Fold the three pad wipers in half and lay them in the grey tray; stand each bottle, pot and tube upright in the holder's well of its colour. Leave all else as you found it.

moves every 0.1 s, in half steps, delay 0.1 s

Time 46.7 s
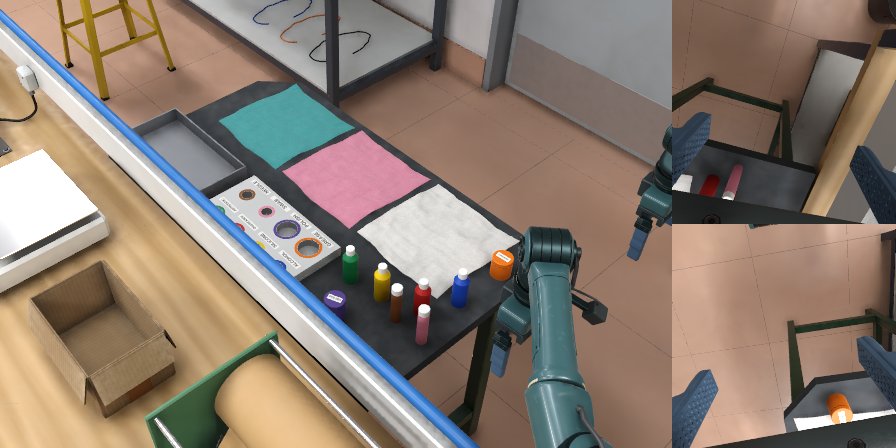C545 R637746483499600500428499430110e706702511 L568741421500600501429500430110e565699348

hold
E491502
E467506
E435511
E402516
E378520
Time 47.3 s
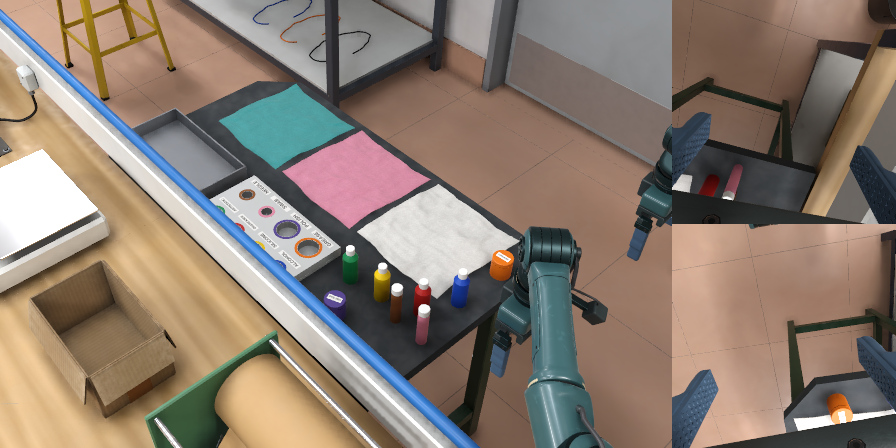C545 R637746483499600500428499430110e706702511 L568741421500600501429500430110e565699348

E367522
E371522
E391519
E422513
hold
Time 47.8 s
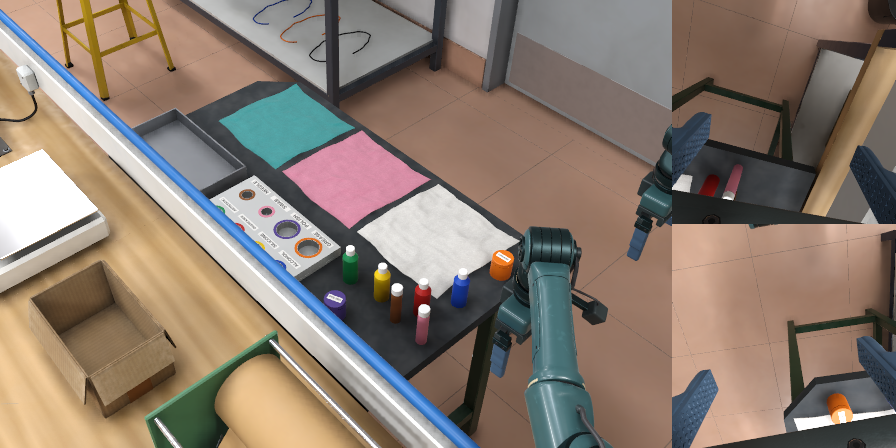C545 R637746483499600500428499430110e706702511 L568741421500600501429500430110e565699348

hold
hold
hold
hold
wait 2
E507501
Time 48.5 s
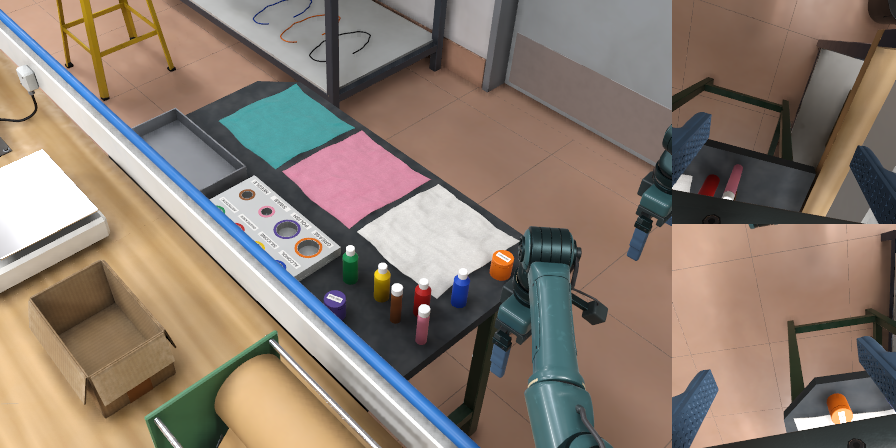C545 R637746483499600500428499430110e706702511 L568741421500600501429500430110e565699348

E528505
E559510
E593516
E619520
E632522
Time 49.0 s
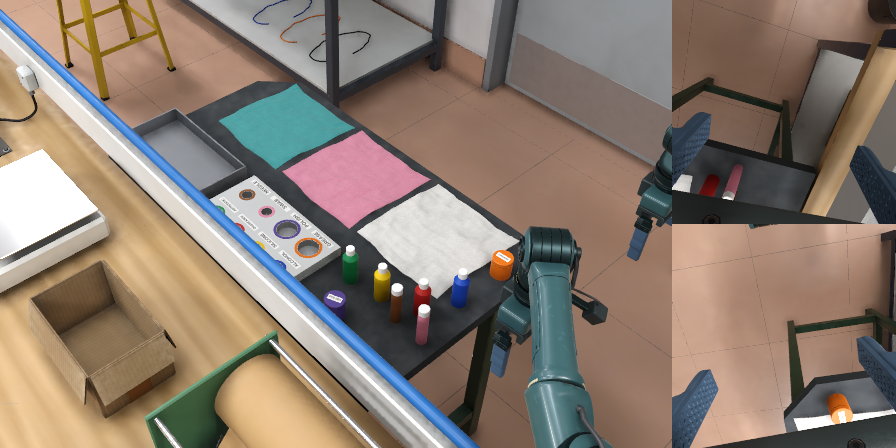C545 R637746483499600500428499430110e706702511 L568741421500600501429500430110e565699348

E629522
E610518
E579513
hold
hold
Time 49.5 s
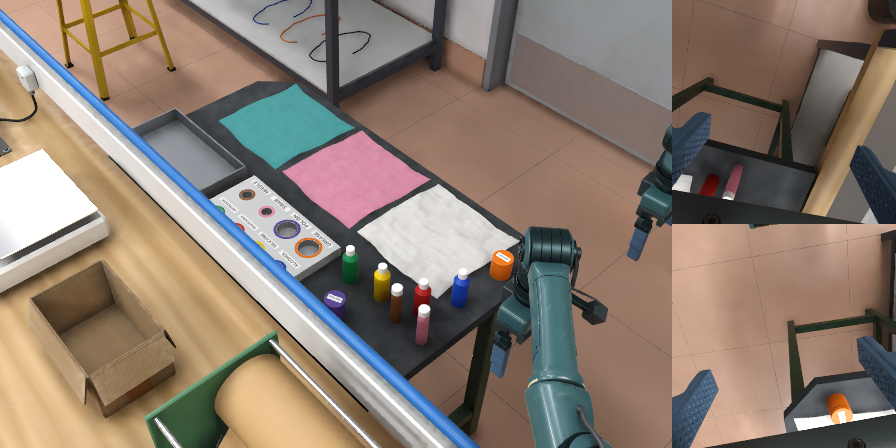C545 R637746483499600500428499430110e706702511 L568741421500600501429500430110e565699348

hold
hold
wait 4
B500499501
B501498502
B501496503
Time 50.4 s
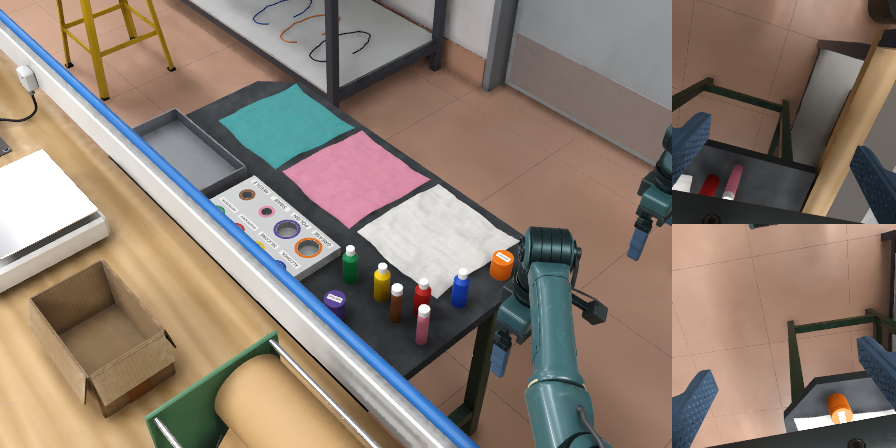C545 R637746483499600500428499430110e706702511 L568741421500600501429500430110e565699348

B501495503
B501493504
B502492506
B502491507
B503490508
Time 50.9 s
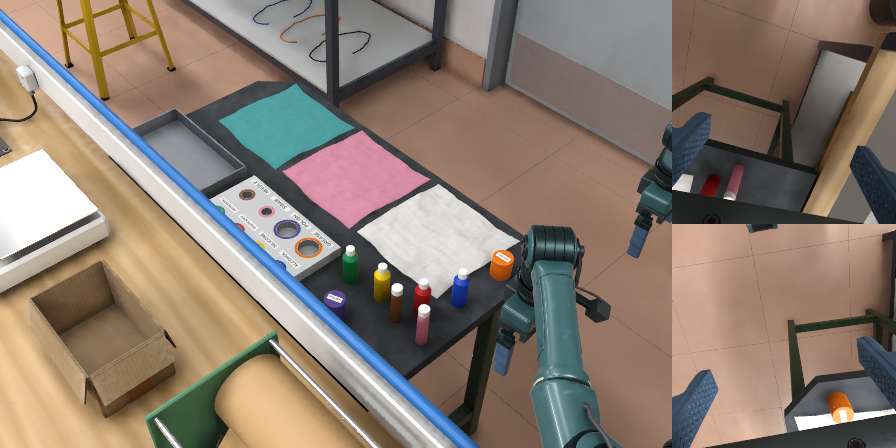C545 R637746485499600500429499429110e706702514 L569741422500600501430500429110e567699348

B503489509
B503488509
B503486510
B504485511
B504484513
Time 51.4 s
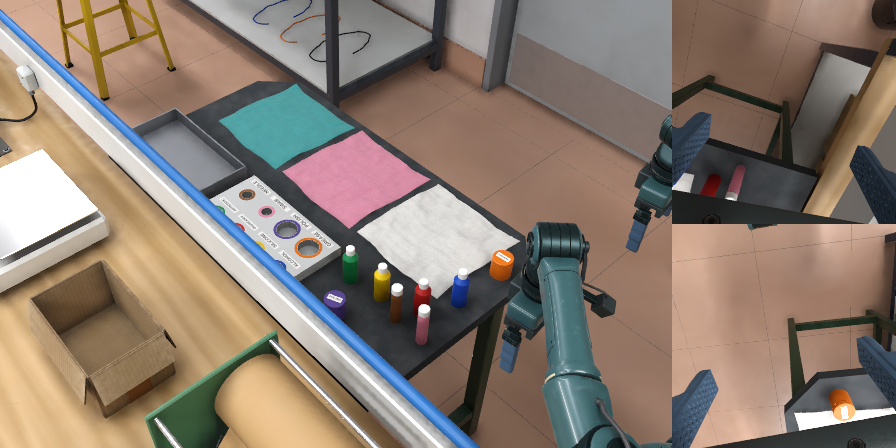C545 R638746489499600500432499427110e705702520 L572741424500600501432501426110e572699350

B504482513
B505481514
B505480515
B505479516
B505478517
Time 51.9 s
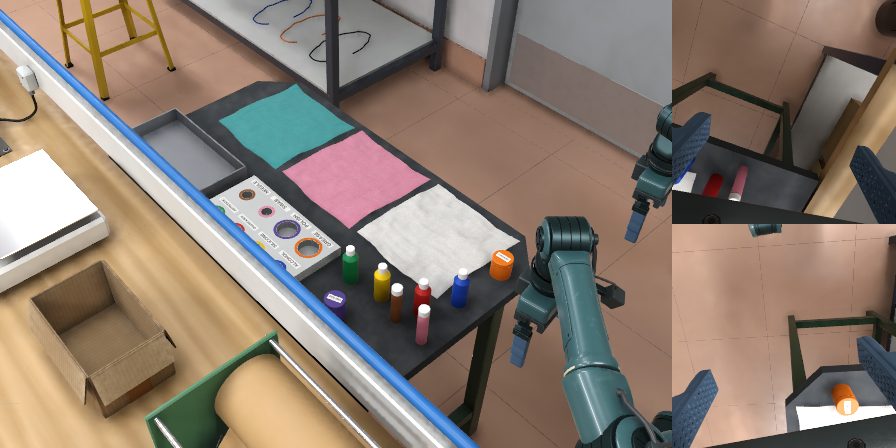C545 R638746495499600500436499423110e704702530 L575741427500600501436500423110e579699353

B506477517
B507476518
B507475519
B507474520
B507473520
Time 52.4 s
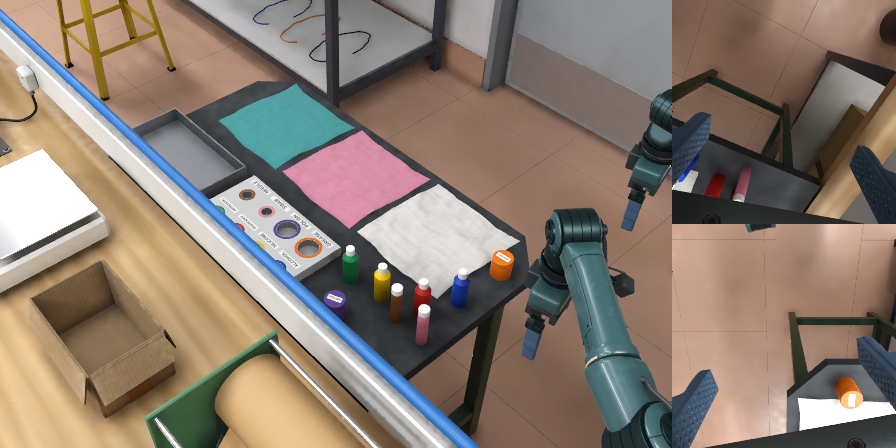C545 R637746504499600500442499419110e700702545 L580741431500600501442501418110e591699358

B507471521
B507470522
B508470523
B508469524
B508469524
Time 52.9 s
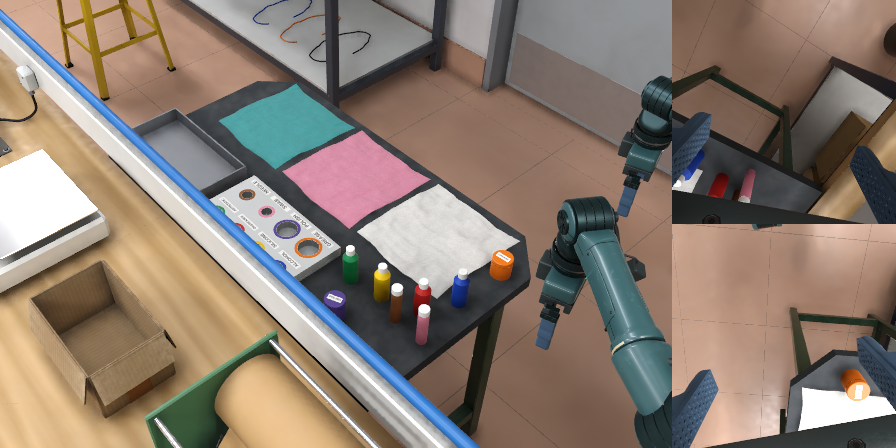C545 R637745512499600500448499415110e697702557 L585741436499600501448501414110e600699363

B508468524
B509466525
B509465526
B509465527
B509465527
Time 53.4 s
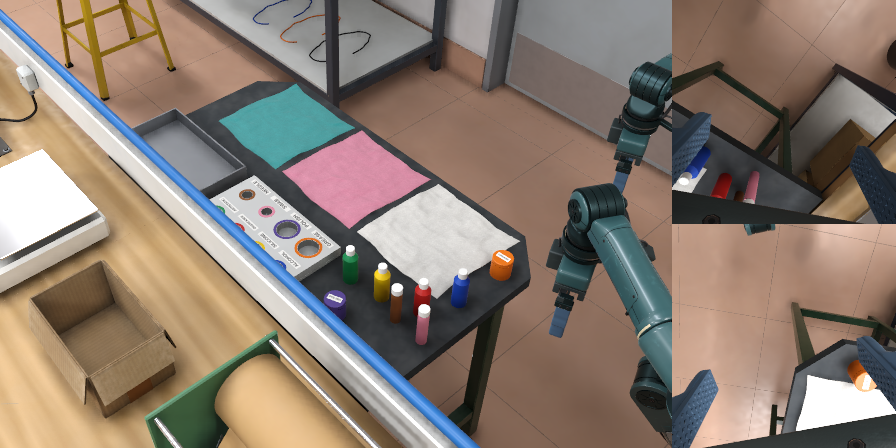C545 R634746525499600500457499410110e689702577 L591741443499600501458500409110e614699373

B510464527
B510463528
B510462529
B510462529
B510462528
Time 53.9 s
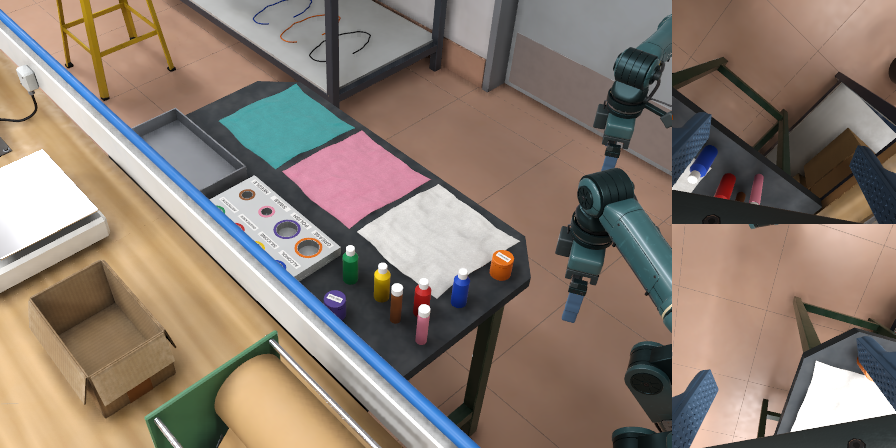C545 R631746535499600500466499406110e681702591 L595741450499600501466501406110e624699382

B510461529
B510460530
B511460530
B511460530
B511460531
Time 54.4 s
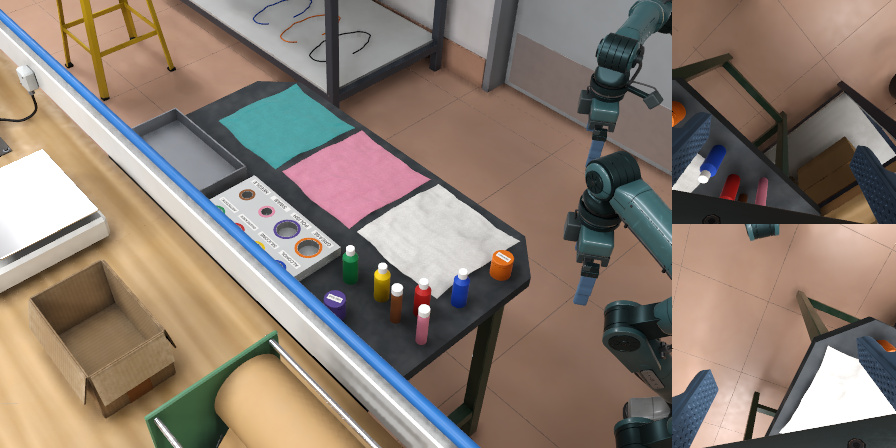C545 R625745549499600500477499403110e667702612 L600741460499600501478501402110e638699397

B511460531
B511459531
B511459531
B511459531
B511459531
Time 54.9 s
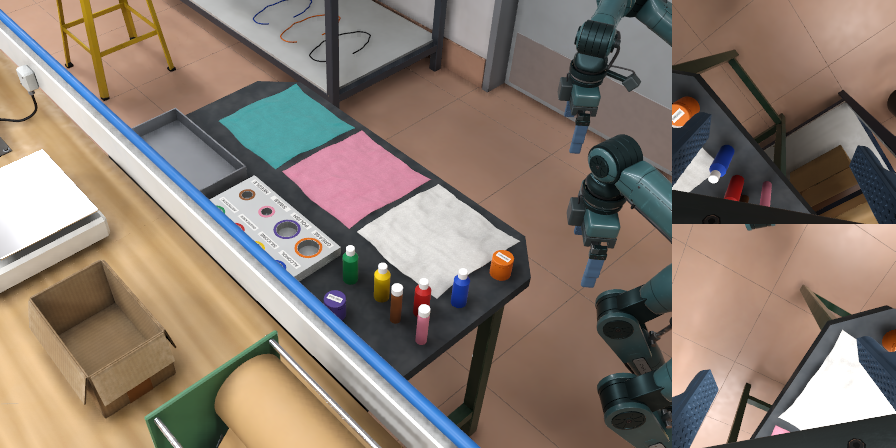C545 R619746559499600499488499401110e655702625 L604741468499600501489501401110e647699409

B511458531
B511458531
B511459531
B511459531
B511459531
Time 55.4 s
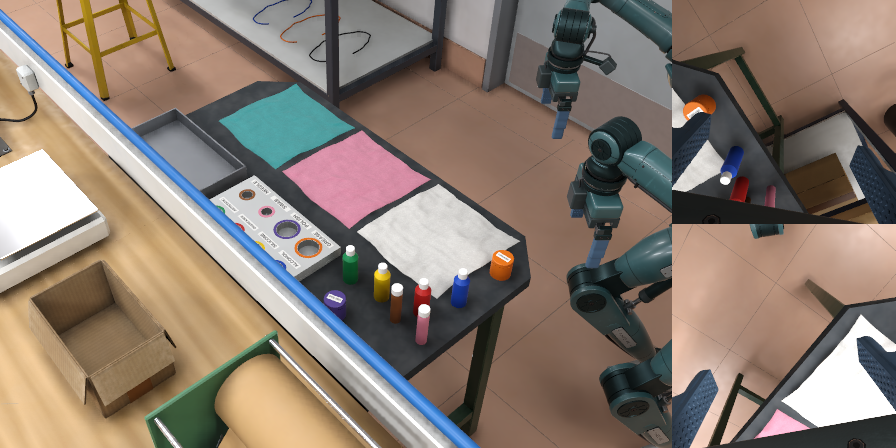C545 R609746572499600499501499400110e635702643 L606741480499600500502500400110e658699428

B511459531
B510460531
B510459531
B511459530
B511460530
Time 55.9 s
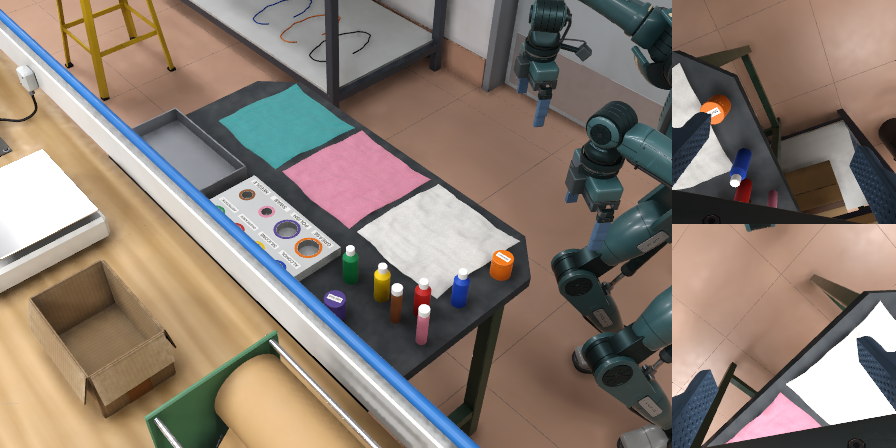C545 R601746581499600499511499401110e621702653 L608741489499600500512501401110e664699441

B511461530
B510461530
B510461529
B510461529
B510462529
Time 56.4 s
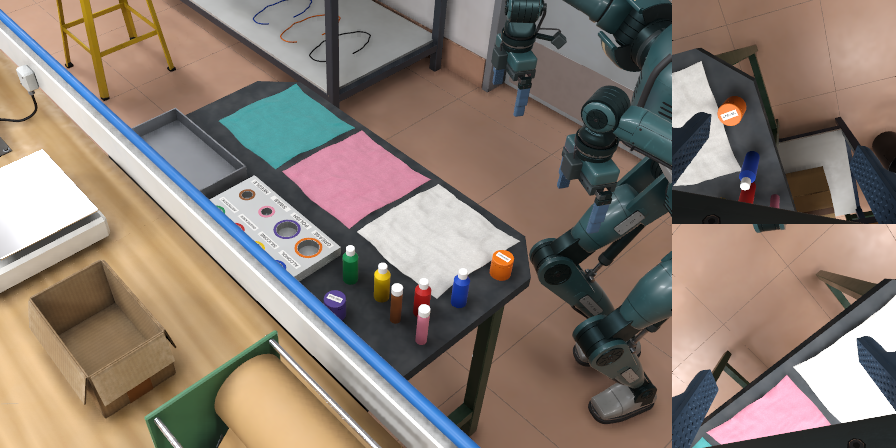C545 R591746590499600499522499403110e603702664 L608741499499600500523501403110e669699458

B510463528
B510463528
B510464528
B509465527
B509465526
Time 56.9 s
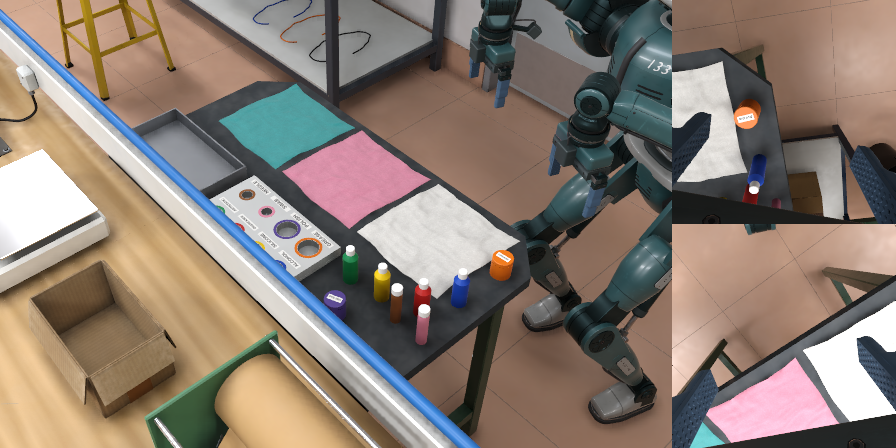C545 R580746597500600499533499406110e584702671 L607741508499600500534500406110e672699474

B509465525
B509466525
B508468525
B508469524
B508469523
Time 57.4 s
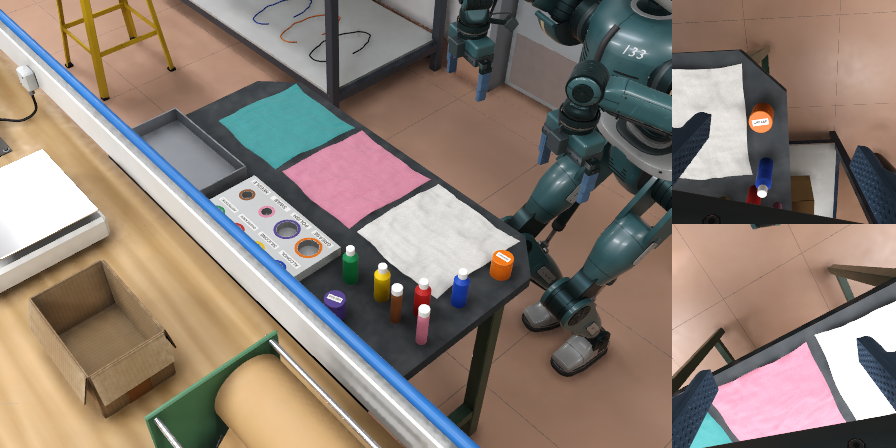C545 R570746602500600499542499409110e567702677 L605741517499600500542500409110e673699489

B508469523
B508471522
B507472521
B507473521
B507473520
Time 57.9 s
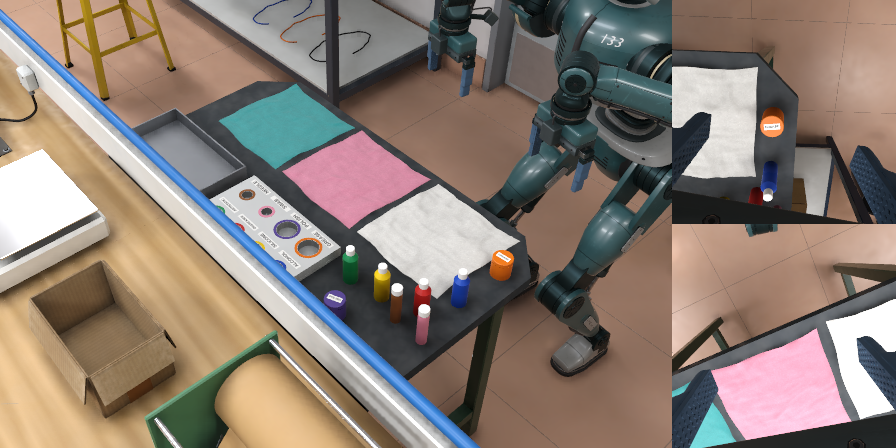C545 R561746606500600499549499413110e551702680 L603741524499600500550501413110e673699502

B507474519
B506476518
B506477518
B505478517
B505479516
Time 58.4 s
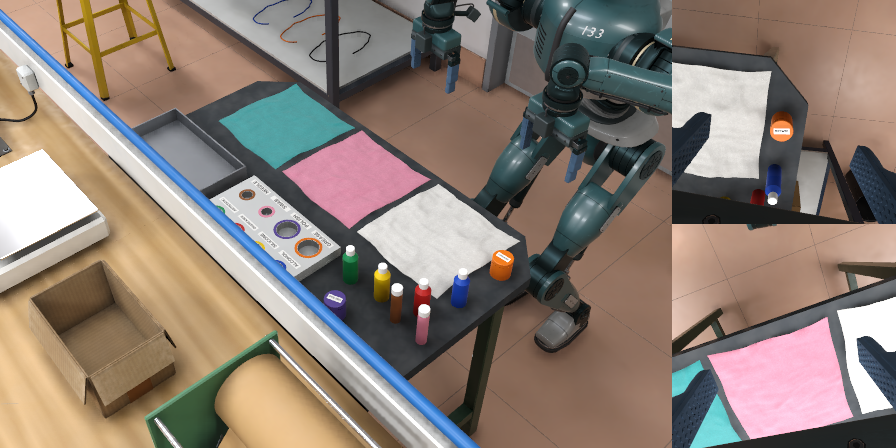C545 R553746609500600499555499417110e537702682 L601741530499600500556501417110e672699513

B505480514
B505481514
B504483513
B504484513
B504485511
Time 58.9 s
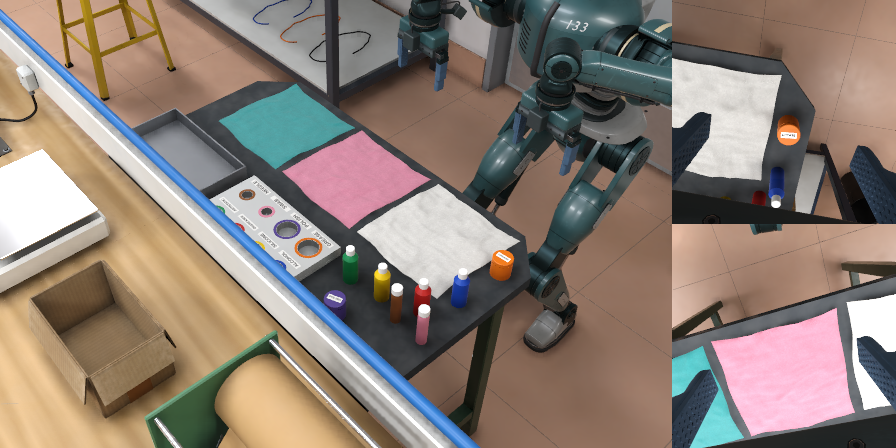C545 R546746611500600499560499420110e527702683 L598741534499600500561500420110e671699522

B504486510
B503487509
B502488509
B502490508
B502492507
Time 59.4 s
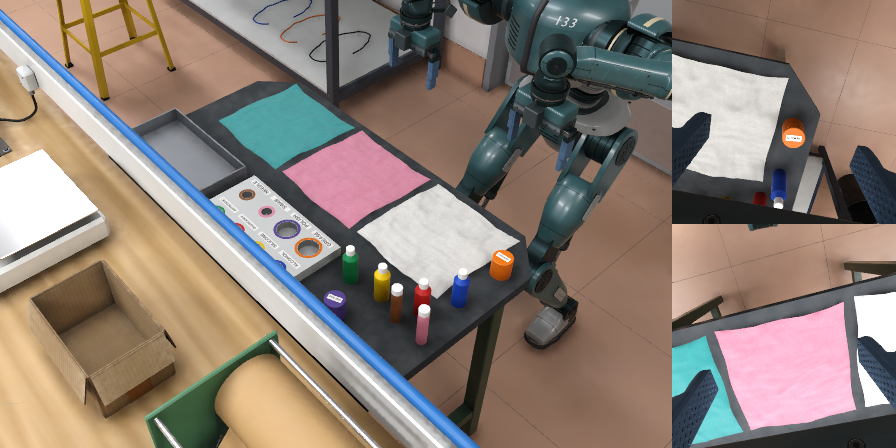C545 R541746612500600499563499423110e519702683 L597741538499600500564500423110e670699528

B502493506
B502493505
B502495503
B501496502
B500498502
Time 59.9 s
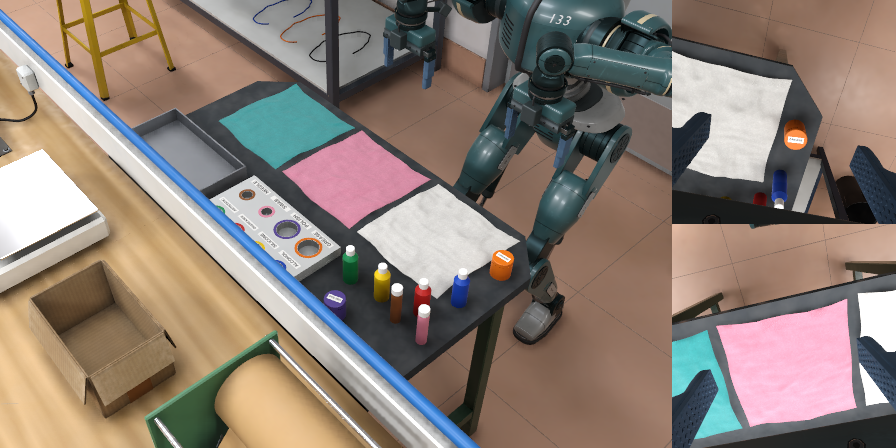C545 R539746612500600499565499424110e516702683 L596741539499600500565500424110e669699530

hold
hold
hold
hold
R500504494500504500493 L498504499500496500493
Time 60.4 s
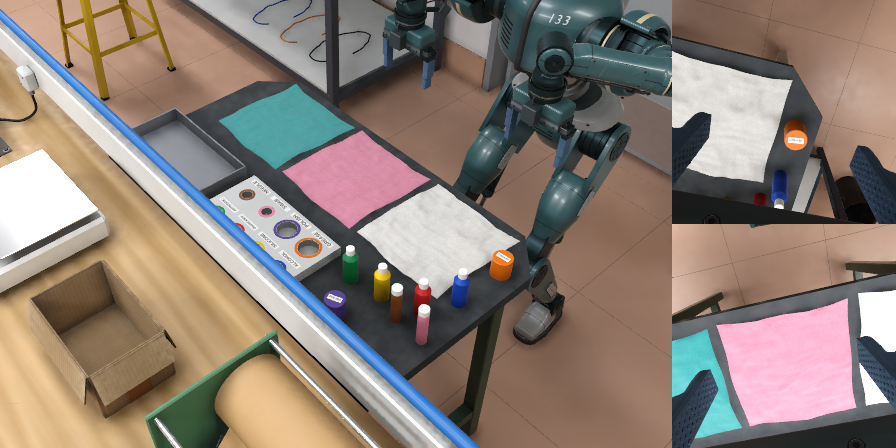C545 R539746612500600499565499424110e515702683 L596741539499600500565500424110e669699531

R499510489500510500487 L495512496500490500487
R499518483500516500500 L491520492500484500500
R500522479501520498493 L487524491501480498493
R499526473500524497500 L485528490503476500500
R498530469498528499494 L484532488502472501494
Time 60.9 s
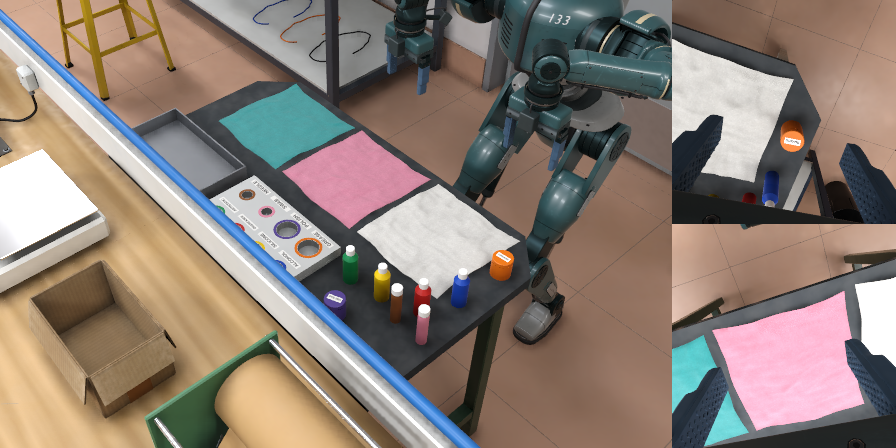C545 R539749609500600499556499417090e515703680 L594744538500600500573500432090e668700530

R499532467498528499500 L485534487502472501500
R499532467500530497493 L484536488503472500493
R499532467501530498500 L484534488501472498500
R497530466500530500493 L484534488500470500493
R499530467498528499500 L484534488502470501500e489504498
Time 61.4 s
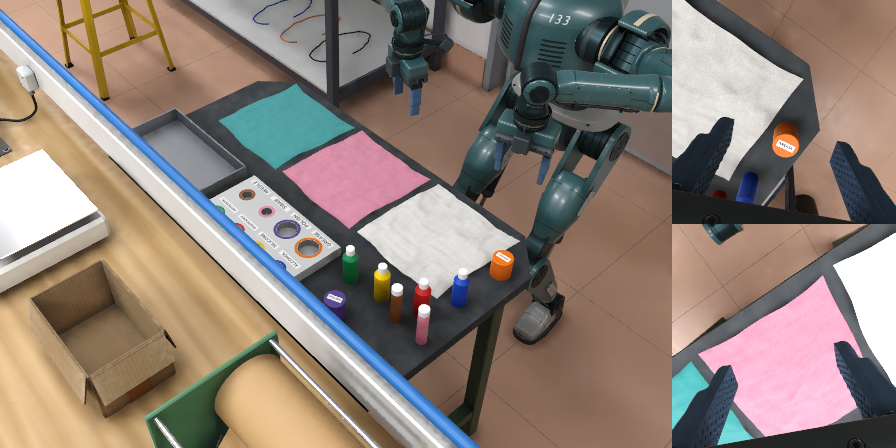C545 R538757600502600499532499405077e516706672 L590754535500600502588501453077e664703529

R499532467498528499494 L484534488503472500494e486504498
R499532467500530497500 L484534488503472500500e486506498
R499532467500530497493 L484534488502472501493
R498530469498528499500 L485534487500470500500
R498530469500528500494 L484534488501470498494
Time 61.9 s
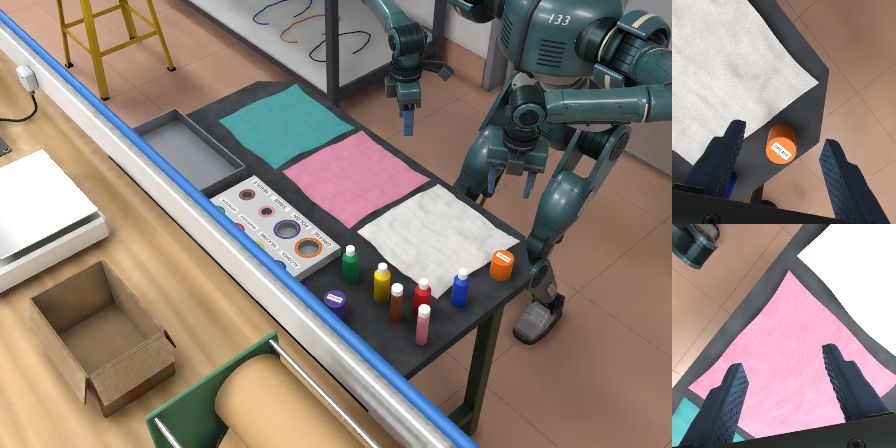C545 R538766591504600498504498400057e517709665 L585763531498600504598502479056e661704529

R497532466500530500500e509508471 L482534487503472500500
R499532465498530499500e509510471 L482536487502472501500
R499530467500528497500e509510474 L484534488500472500500
R498530469500528497500e510514469 L484534488501472498500
R499530467498530499500 L484534488503470500500
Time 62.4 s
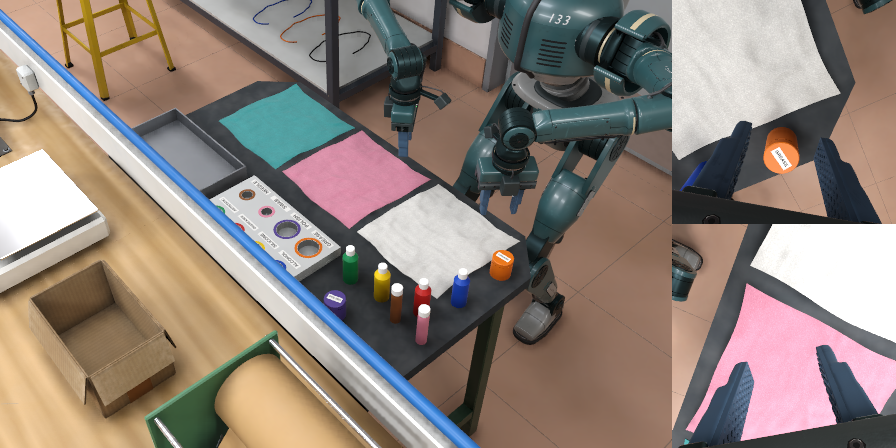C545 R537774582505600497477498403051e519712657 L581772528498600505600502507050e656707528

R499532467498530499500 L484534488502470501500
R499532467500528500500 L484534488502472501500
R499530467500528500500 L484534488501472498500
R497530466500528497500 L482534487500472500500
R496530468500530497500 L482534487502472501500
